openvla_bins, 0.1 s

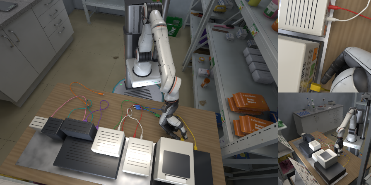R 215 229 708, 62 79 3, -53 38 76, 11, tips 22 44 176, 22 90 178, 9 61 105, -14 57 94, -31 55 85. Base. Camera 810, 5 -57 -82

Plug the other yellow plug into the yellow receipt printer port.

129 128 128 129 117 136 21 128 128 128 128 128 128 128 128 128 128 128 128 128 128 128 128 128 128
